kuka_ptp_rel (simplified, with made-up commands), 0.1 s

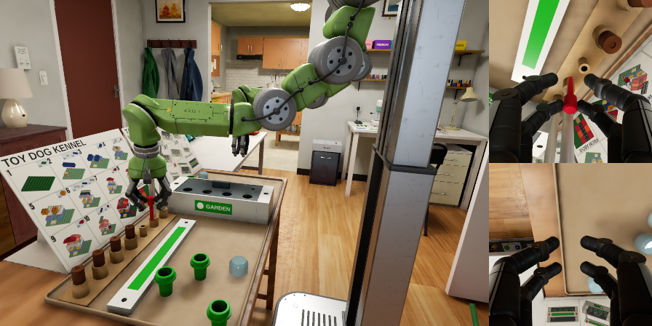R joints 12 -22 61 53 143 114 41, 458 -274 127, 0 0 -100, 0 100 0, 24, tips 18 -20 146, 18 20 147, -18 20 147, -18 -20 146. L joints 17 11 27 54 46 -109 -132, 561 293 114, 10 -17 -98, 87 50 1, 30, tips 18 23 147, 18 -23 147, -18 -15 145, -18 15 144. Torso joints 834. Base. Camera 140 927 453, 23 -93 -29, -97 -25 3

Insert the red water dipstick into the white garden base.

R: PTP_REL {A1 -0.01, A2 0.11, A3 -0.06, A4 -0.09, A5 0.01, A6 -0.02, A7 0.02}
R: GRIP(24.3)
L: PTP_REL {A1 -0.39, A2 -5.71, A3 3.23, A4 4.45, A5 1.47, A6 -2.75, A7 2.24}
L: GRIP(30.5)
